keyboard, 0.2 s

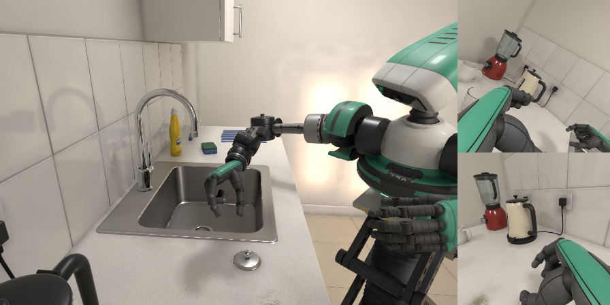R 2 350 574, 17 69 -70, -87 -23 -44, 26, tips 15 18 124, 15 75 125, 6 44 75, -10 40 66, -21 39 59. L 269 260 435, -80 25 55, 59 20 78, 96, tips 15 12 123, 21 -106 124, 4 -106 125, -13 -107 122, -28 -104 102. Camera 654, 0 34 94, 100 -1 0

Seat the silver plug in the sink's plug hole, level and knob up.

R> d20 f19 w6 i6 e1 l4
